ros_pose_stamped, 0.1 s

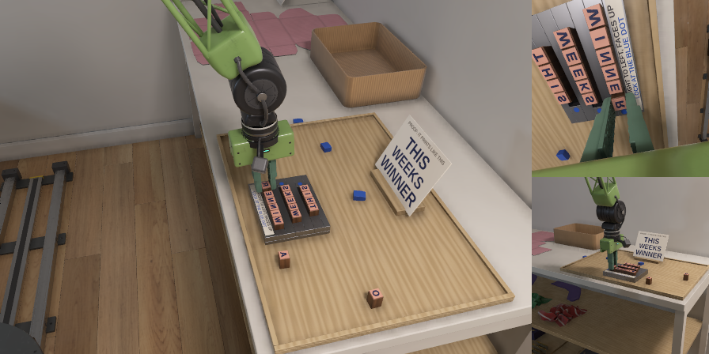R 839 17 36, 6 0 -100, -100 -7 -6, 17. Camera 725 -653 651, 13 75 -65, 98 -17 -1
pose: {position: {x: 0.8388, y: 0.0172, z: 0.0360}, orientation: {x: -0.730, y: 0.683, z: -0.022, w: 0.021}}
gripper: {position: 0.0169}

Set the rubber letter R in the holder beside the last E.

pose: {position: {x: 0.8400, y: 0.0149, z: 0.0310}, orientation: {x: -0.730, y: 0.683, z: -0.006, w: 0.006}}
gripper: {position: 0.0110}
